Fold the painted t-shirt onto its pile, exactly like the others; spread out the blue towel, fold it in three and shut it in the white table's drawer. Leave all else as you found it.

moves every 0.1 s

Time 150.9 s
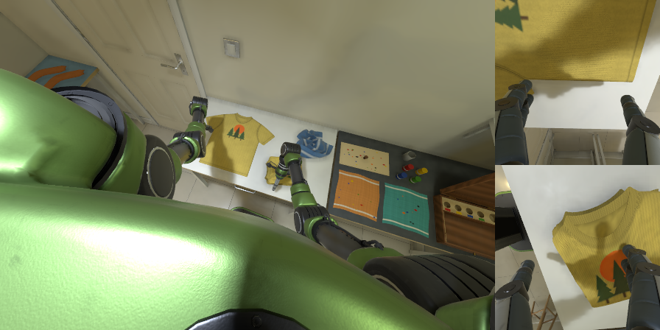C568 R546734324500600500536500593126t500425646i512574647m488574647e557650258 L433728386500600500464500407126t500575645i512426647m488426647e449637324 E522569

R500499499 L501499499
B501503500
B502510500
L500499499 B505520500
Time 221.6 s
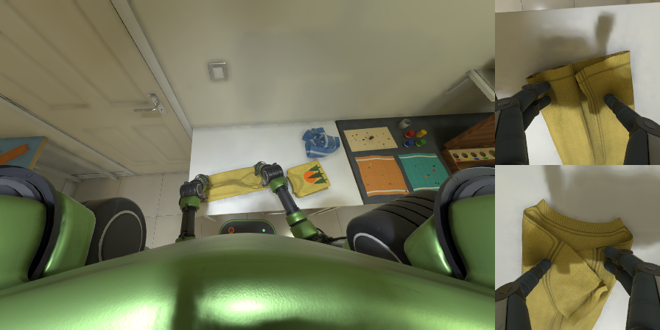C566 R521731335500600500550501414079t500452645i512547646m488547647e560654242 L442731317500600500507500600079t500549645i512453647m488453646e450649218 E500566

R500500499t500488500i500512500m500512500 Lt500512500i500488500m500488500
Rt500486500i500514500m500514500 L501500498t500514500i500484500m500486500
R501500498 Li500484499
R501500497t500495500 L501500498t500505500i500489499
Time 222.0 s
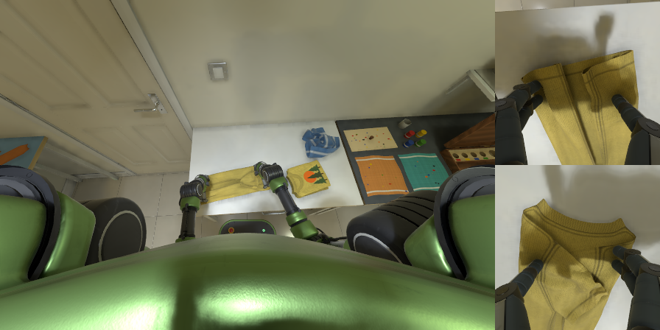C566 R521731335500600500550501414105t500438645i512560647m488560647e561654242 L442731316500600500507500600106t500562645i512437647m488440647e450649217 E500566

L501500498i500498500
R501499497m500502499 L501500497i500503500
hold
R501499497 L500499497
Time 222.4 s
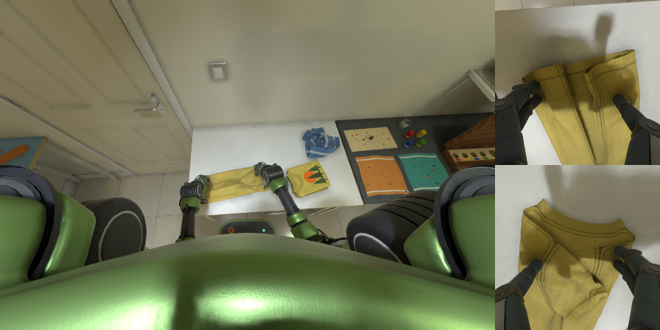C566 R521731335500600501550501414107t500437645i512561647m488562646e561654241 L443731316500600500507500600107t500563645i512438646m488439647e450649217 E500566

Rm500501500
R500500497 L500499497
Rm500500501 L501500498
Rm500499500
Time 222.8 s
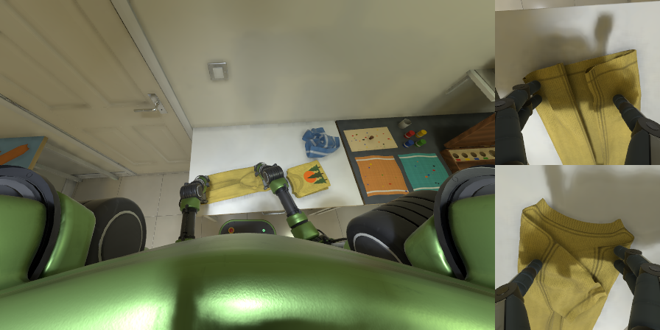C566 R521731334500600500550501414107t500437645i512561647m488562647e561654241 L443731316500600500507500600107t500563645i512438646m488439647e450648216 E500566

Rm500499500
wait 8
R501500500499500499500
R500501500498500499500t500496500i500504500m500504500
Rt500493500i500508500m500507500
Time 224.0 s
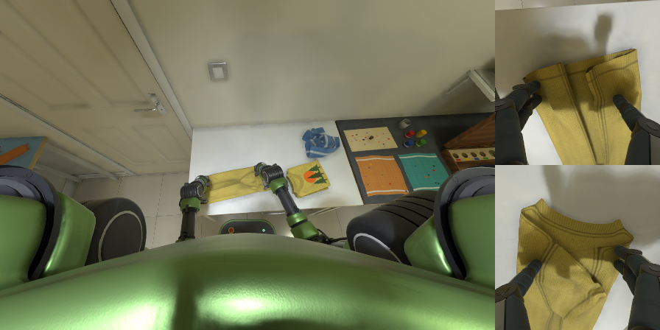C566 R521731334500600499550499414111t500435646i512563647m488563647e561654241 L443731316500600500507500600107t500563645i512438646m488439647e450648216 E500566

R499501501
R499500502t500495500m500504500
R499500503
R499499503t500498500
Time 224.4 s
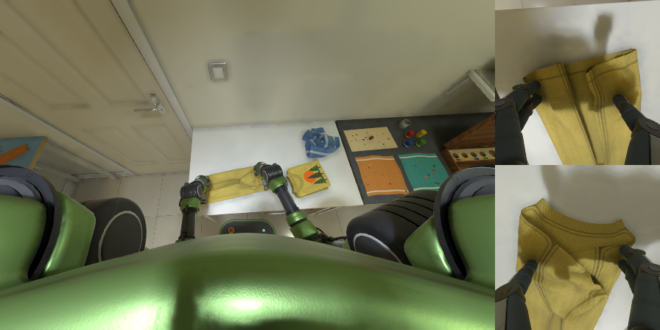C566 R521731335500600499550499414122t500430646i512569646m488569646e560654242 L443731316500600500507500600107t500563645i512438646m488439647e450648216 E500566

R499500503
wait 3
Rt500501500
hold
hold
R500497499t500501500 L500497499
